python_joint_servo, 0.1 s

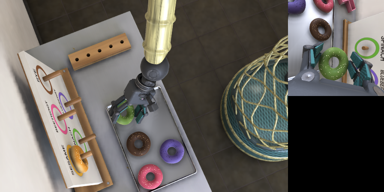R joints 117 18 29 107 21 20 -119, 814 -43 106, 54 34 -77, 84 -19 51, 81. Torso joints 772. Camera 843 234 1428, -8 -24 -97, -95 32 0
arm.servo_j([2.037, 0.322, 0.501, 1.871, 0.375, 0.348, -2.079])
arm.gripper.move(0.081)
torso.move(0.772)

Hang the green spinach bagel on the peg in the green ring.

arm.servo_j([2.052, 0.311, 0.496, 1.884, 0.348, 0.376, -2.133])
arm.gripper.move(0.080)
